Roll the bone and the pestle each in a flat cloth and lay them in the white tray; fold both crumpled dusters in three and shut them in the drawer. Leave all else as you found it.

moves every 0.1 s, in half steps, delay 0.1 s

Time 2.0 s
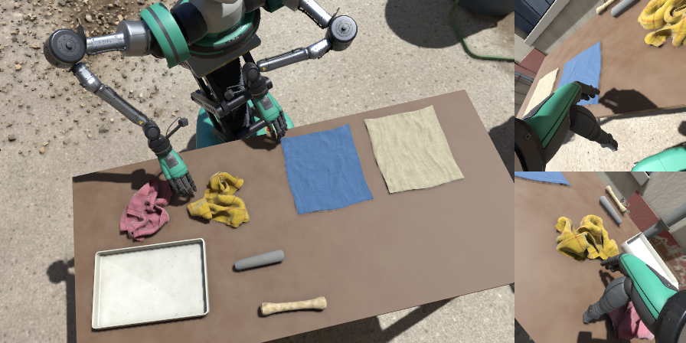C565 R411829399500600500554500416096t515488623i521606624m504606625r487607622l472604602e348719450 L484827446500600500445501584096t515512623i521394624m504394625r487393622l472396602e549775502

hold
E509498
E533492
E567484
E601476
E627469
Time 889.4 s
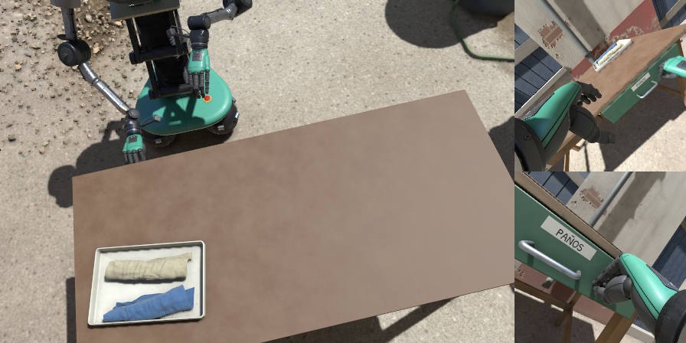C565 R360863424515565425512424437000t514538624i522547625m505545622r487551622l472553609e296811528 L423808478498594466505535594080t515501625i521406625m504406625r488405622l473406607e456813585

R501496484
R501496484
R501494484
R501494484
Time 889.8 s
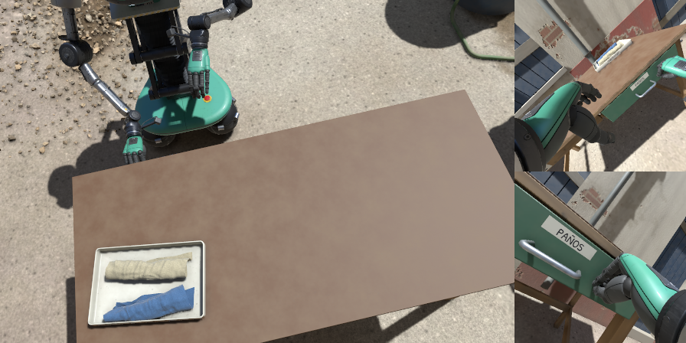C565 R361863422515564425513423437000t514538624i522547625m505545622r487551622l472553609e298810527 L423808478498594465505535594080t515501625i521406625m504406625r488405622l473406607e456813585

R501496482
R503496482
R501496484
R501496484
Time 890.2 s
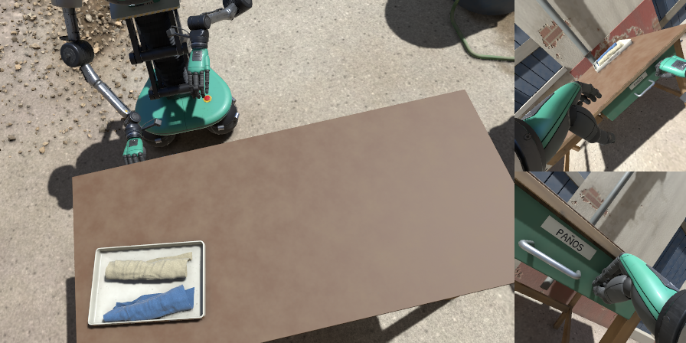C565 R361863420515564425513423437000t514538624i522547625m505545622r487551622l472553609e300809526 L422808478499594465505535594080t515501625i521406625m504406625r488405622l473406607e456813585

R501496484t500505498i501504501
R502496480i501505501
R500500500i501506501
Rt500506498
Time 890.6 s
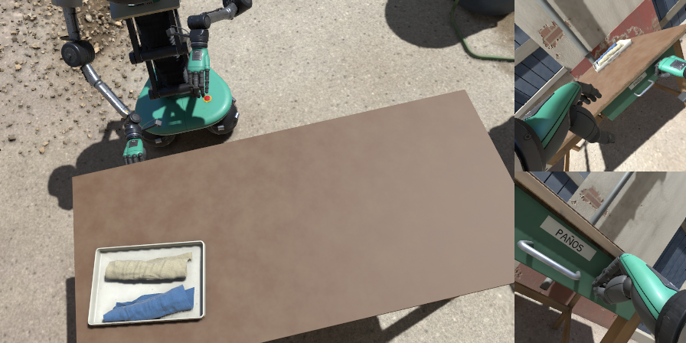C565 R361862419515564425513423437000t514536624i521545624m505543621r488549621l472553609e302809525 L422808479499594465505535594080t515501625i521406625m504406625r488405622l473406607e456813585

Ri501505501
hold
hold
R501498494
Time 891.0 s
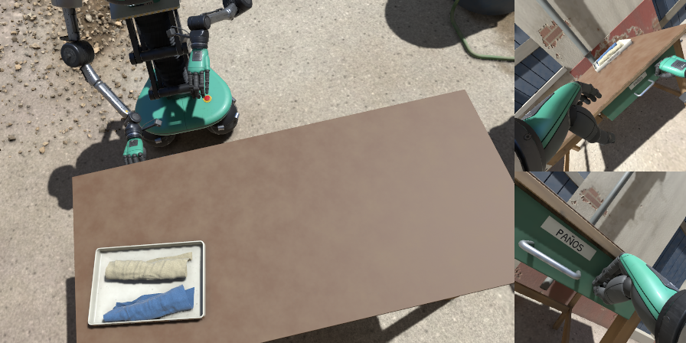C565 R361862420515564424513423437000t514538624i522548625m504546622r487550622l472553609e301809526 L422808478498594466505535594080t515501625i521406625m504406625r488405622l473406607e456813585

R501496496t500501500i501508502m499508503r500503501l500503501
R498494502502498500500t499485502i503524505m499519505r499517503l497513503
R496492509t499466502i503541504m499537505r499536501l497530501
R492488521502498500500t500461500i501544501m499539503r498537499l501533498
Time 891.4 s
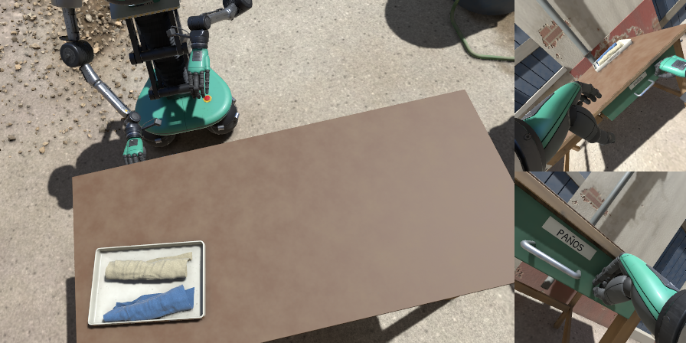C565 R361863421515565425513424437008t513531625i522554627m504553624r487559623l470562612e300810526 L423808478498594466505534594080t515501625i521406625m504406625r488405622l473406607e456813585

R489480526504498501500t501473498i501544497m500534500r500531498l502524496
R484474530506498501500t501488498i499532495m501524498r501520497l502513496
R481470537510496502500t501497499i498526493m501519497r502514497l501507497
R473460546514494503500i497520491m500506499r501503499
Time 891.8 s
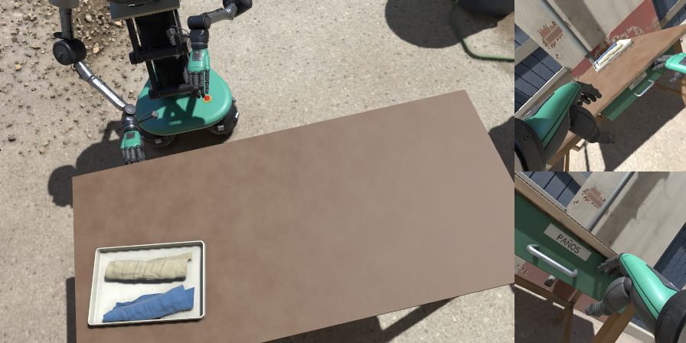C565 R359859428516567428515426434081t514498624i522595627m504593625r487596621l472590609e291811530 L423808478498594466505535594080t515501625i521406625m504406625r488405622l473406607e456813585

R468448551515492505500t500501500i499501498r500498501l500505498e413476520
R465442552517492505500i501492502m500496501r500495501e410464513
R465440552517490505500i501490504r500497501e413454508
R465440552519490506500t501501500i500494502e418446504
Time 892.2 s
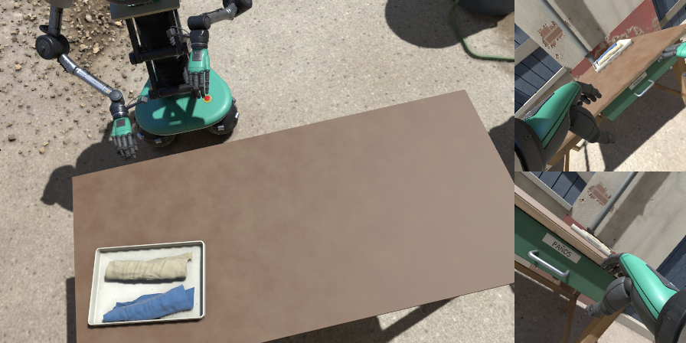C565 R352849438517575436520434427084t514499624i521599624m504596625r488596621l472594607e275807534 L422808478498594466505535594080t515501625i521406625m504406625r488405622l473406607e456813585

R466436548519490506500i500497501e424436502
R467434545519492506500m500499500e433432499
R468430541517492505500e439430498
R468428537517492507500
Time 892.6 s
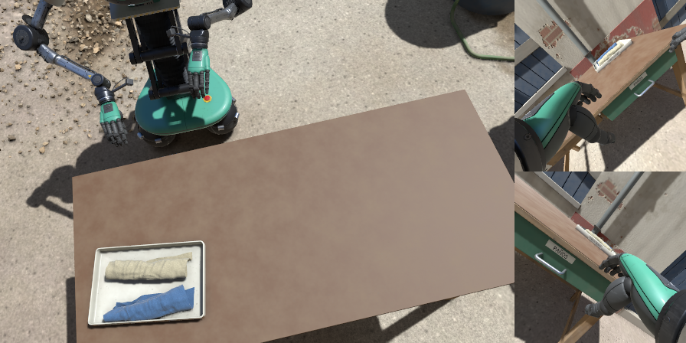C565 R346837448518583448527445421080t515499624i521594625m504595625r488595622l472595607e259795535 L423808478498594466505535594080t515501625i521406625m504406625r488405622l473406607e456813585

R467426534517492507500
R467424532517494507500
R471428533517494505500
R474434530515494505500
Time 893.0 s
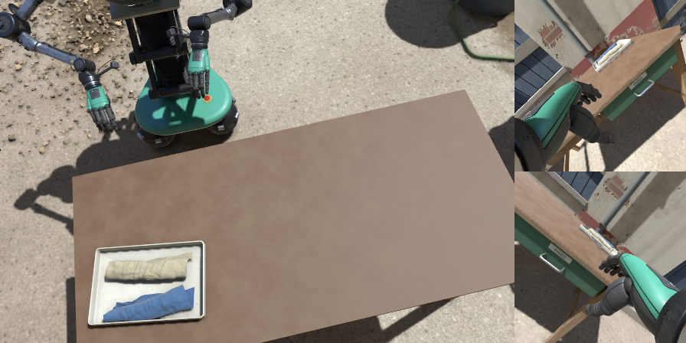C565 R339822456516589458533455417080t515499624i521594625m504594625r488595622l472595607e249781536 L422808478498594466505534594080t515501625i521406625m504406625r488405622l473406607e456813585

R479448522511496504500
R485464513507496503500
R492480509506498501500
hold
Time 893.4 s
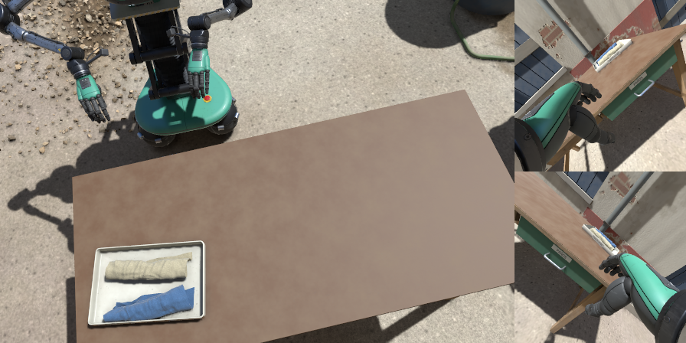C565 R336813460515593465537462415080t515499624i521594625m504594625r488595622l472595607e244772537 L423808478498594466505534594080t515501625i521406625m504406625r488405622l473406607e456813585

hold
hold
hold
hold
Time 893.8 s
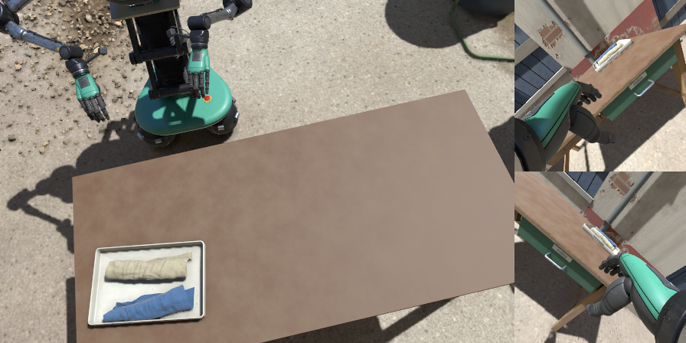C565 R336813460515593466537463415080t515499624i521594625m504594625r488595622l472595607e244771538 L423808478498594466505534594080t515501625i521406625m504406625r488405622l473406607e456813585

hold
hold
hold
hold
